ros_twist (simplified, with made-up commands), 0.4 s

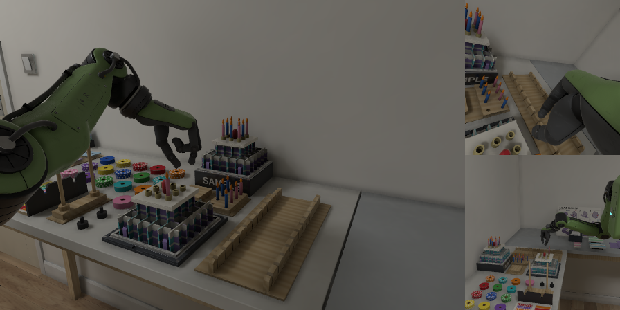R 438 -394 164, 16 -9 -98, 58 -80 16, 6, tips 15 32 124, 16 62 126, 7 44 74, -10 40 66. Base. Camera -100 -729 367, 88 37 -29, 39 -92 0

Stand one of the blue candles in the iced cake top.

twist: {linear: {x: 0.160, y: -0.071, z: -0.109}, angular: {x: 0.06, y: 0.10, z: 0.09}}
gripper: {position: 0.006}
thumb: {thumb_x: 0.000, thumb_y: 0.000, thumb_z: 0.000}
index: {index_x: 0.000, index_y: 0.000, index_z: 0.000}
middle: {middle_x: 0.000, middle_y: 0.000, middle_z: 0.000}
ring: {ring_x: 0.000, ring_y: 0.000, ring_z: 0.000}
cmd_vel: {linear: {x: 0.000, y: 0.000}, angular: {z: 0.000}}
